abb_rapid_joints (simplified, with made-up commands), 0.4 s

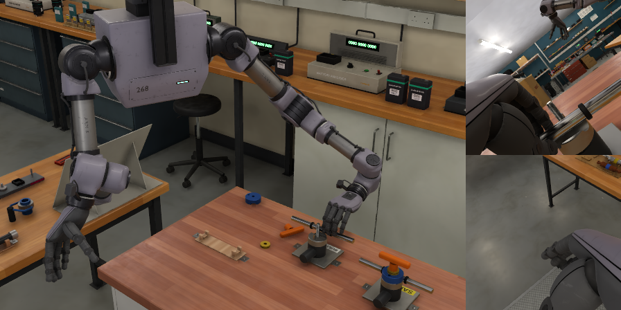R joints 12 6 115 -21 -106 128, 490 -385 1208, 69 5 -73, -42 -78 -45, 96, tips 15 -12 123, 26 105 124, 5 106 125, -16 106 122, -40 102 103. L joints 2 42 63 118 -80 -105, 386 389 1011, 22 -52 -82, -32 76 -57, 11, tips 15 -32 124, 21 -57 125, 5 -60 125, -12 -57 122, -30 -54 109. Torso joints 716. Base. Camera 1637 -525 2024, -81 39 -44, 44 90 -2
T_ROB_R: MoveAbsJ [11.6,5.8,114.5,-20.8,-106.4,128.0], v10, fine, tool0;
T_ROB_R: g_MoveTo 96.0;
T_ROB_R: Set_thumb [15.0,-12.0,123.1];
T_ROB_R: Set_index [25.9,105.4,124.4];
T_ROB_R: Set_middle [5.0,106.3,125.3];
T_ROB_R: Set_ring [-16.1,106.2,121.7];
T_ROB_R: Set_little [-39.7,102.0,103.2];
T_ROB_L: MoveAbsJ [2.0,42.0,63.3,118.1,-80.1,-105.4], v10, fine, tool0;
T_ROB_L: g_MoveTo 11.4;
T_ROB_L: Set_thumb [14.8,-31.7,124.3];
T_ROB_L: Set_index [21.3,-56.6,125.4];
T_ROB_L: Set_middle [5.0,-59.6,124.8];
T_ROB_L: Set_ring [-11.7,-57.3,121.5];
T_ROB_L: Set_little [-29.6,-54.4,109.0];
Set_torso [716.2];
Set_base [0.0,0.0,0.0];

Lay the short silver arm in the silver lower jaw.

T_ROB_L: MoveAbsJ [4.6,40.3,60.4,115.2,-82.9,-106.1], v30, fine, tool0;
T_ROB_L: g_MoveTo 0.0;
T_ROB_L: Set_thumb [16.6,-50.5,117.5];
T_ROB_L: Set_index [20.3,-46.9,121.4];
T_ROB_L: Set_middle [5.0,-56.0,123.9];
T_ROB_L: Set_ring [-11.6,-55.8,121.1];
T_ROB_L: Set_little [-29.3,-54.4,108.8];
Set_base [-0.2,0.1,0.0];
